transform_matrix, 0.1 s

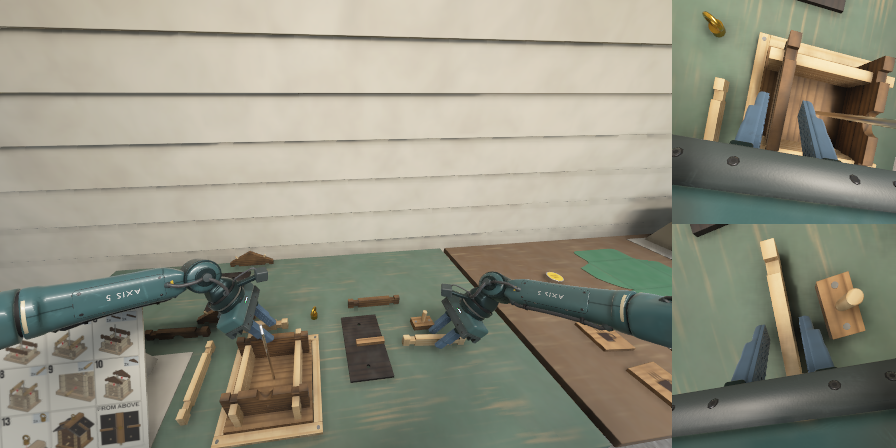R 463 -331 31, 4 50 -86, 100 -10 -1, 32. L 476 108 119, -1 -50 -87, -100 1 1, 32. Base. Head -7 30. Camera 119 -11 602, 86 -10 -50, -12 -99 0
right matrix: 0.087 0.995 0.040 0.463 0.860 -0.095 0.501 -0.331 0.502 -0.009 -0.865 0.031; gripper: 0.032
left matrix: -0.003 -1.000 -0.010 0.476 -0.866 0.007 -0.500 0.108 0.500 0.007 -0.866 0.119; gripper: 0.032
base: 0.000 0.000 0.000
head: -0.119 0.518

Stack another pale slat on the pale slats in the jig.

right matrix: 0.086 0.995 0.042 0.464 0.861 -0.096 0.499 -0.331 0.501 -0.006 -0.865 0.024
left matrix: -0.004 -1.000 -0.011 0.476 -0.866 0.009 -0.500 0.108 0.500 0.008 -0.866 0.124
